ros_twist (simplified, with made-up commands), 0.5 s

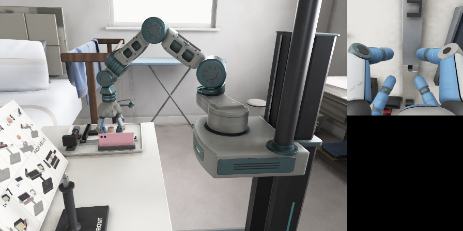R 506 -278 41, 0 0 -100, 61 79 0, 62, tips 0 -41 157, 40 0 157, 0 40 157, -40 0 157. Base. Camera 324 803 533, -9 -93 -35, -100 9 2

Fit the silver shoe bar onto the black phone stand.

twist: {linear: {x: 0.015, y: 0.016, z: 0.004}, angular: {x: 0.00, y: 0.00, z: 0.00}}
gripper: {position: 0.065}
thumb: {thumb_x: 0.000, thumb_y: 0.000, thumb_z: 0.000}
index: {index_x: 0.000, index_y: 0.000, index_z: 0.000}
middle: {middle_x: 0.000, middle_y: 0.000, middle_z: 0.000}
ring: {ring_x: 0.000, ring_y: 0.000, ring_z: 0.000}
cmd_vel: {linear: {x: 0.000, y: 0.000}, angular: {z: 0.000}}
